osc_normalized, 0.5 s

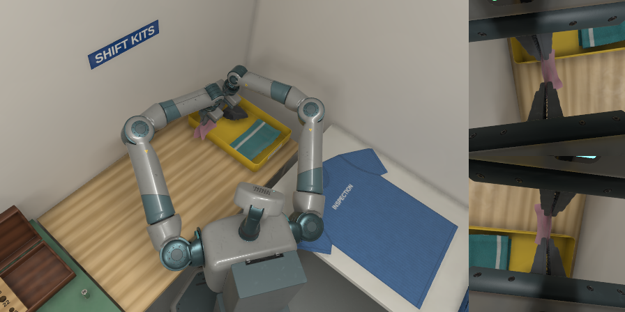R 721 -52 1013, 12 29 -95, 80 54 27, 3. L 677 9 1013, 30 3 -95, -77 -58 -27, 4. Base. Camera -389 299 2253, 55 -24 -80, -26 -96 11

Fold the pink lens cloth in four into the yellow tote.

[0.657, -0.216, -0.064, 0.111, -0.156, -0.010, 1.00, 0.650, -0.215, -0.062, 0.112, -0.157, 0.018, 1.00, 0.000, 0.000, 0.000]
